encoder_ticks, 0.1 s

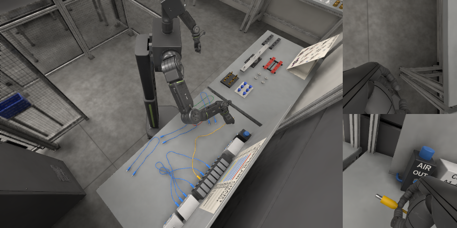R joints 28 52 -56 92 10 -63 119, 537 -346 72, 31 18 -93, 50 -87 0, 0, tips 15 33 90, 16 46 91, 5 38 54, -9 36 48, -19 35 44. L joints 41 87 -85 102 126 -31 64, 369 343 136, 10 -93 -36, -29 -37 88, 10, tips 15 -23 90, 14 -56 92, 5 -37 62, -8 -34 55, -18 -33 50. Torso joints 933. Base. Camera 38 -847 1160, 3 46 -89, 100 -3 2
2369,2634,1406,3091,2162,1329,3407,0,15,33,90,16,46,91,5,38,54,-9,36,48,-19,35,44,2520,3041,1079,3208,3486,1693,2773,10,15,-23,90,14,-56,92,5,-37,62,-8,-34,55,-18,-33,50,933,0,0,2048

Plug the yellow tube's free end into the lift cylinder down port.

2361,2683,1439,3142,2256,1293,3417,0,15,36,89,16,42,90,5,38,54,-9,36,49,-18,35,44,2519,3042,1079,3209,3486,1694,2773,11,15,-23,90,14,-55,91,5,-37,62,-8,-34,55,-18,-33,50,933,0,0,2048
